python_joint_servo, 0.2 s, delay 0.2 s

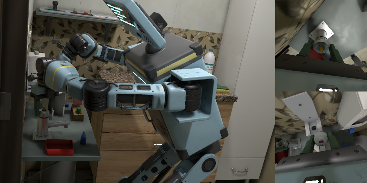R joints 100 69 -54 129 -118 87 57, 517 -330 983, 61 -4 -79, -6 -100 0, 41. L joints 113 -9 -78 58 -103 97 5, 554 -90 876, 0 0 -100, -86 -50 0, 55. Torso joints 358. Base. Camera 672 1279 1441, -35 -89 -30, -94 32 14
right.servo_j([1.738, 1.213, -0.944, 2.254, -2.063, 1.524, 1.001])
right.gripper.move(0.041)
left.servo_j([1.977, -0.150, -1.365, 1.004, -1.801, 1.692, 0.083])
left.gripper.move(0.055)
torso.move(0.358)
base.move(0.000, 0.000, 0.000)

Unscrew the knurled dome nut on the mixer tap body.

right.gripper.move(0.031)
left.servo_j([1.984, -0.149, -1.376, 1.002, -1.788, 1.686, -0.109])
